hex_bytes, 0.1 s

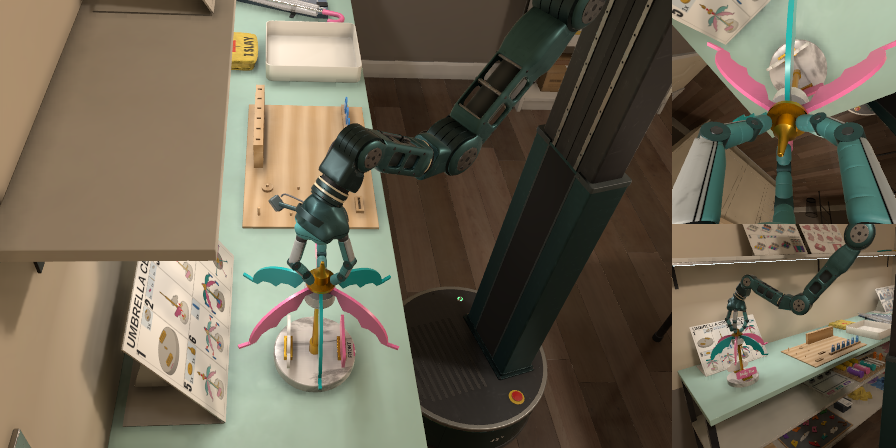R 41 903 741, 6 98 -20, 85 5 52, 33, tips 0 -25 152, 22 12 152, -22 13 152. Base. Camera 1183, 5 72 69, 100 -7 0

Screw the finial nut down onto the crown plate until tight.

8077FE7FD800800800C5D80080D8008008008008107FC800800800800
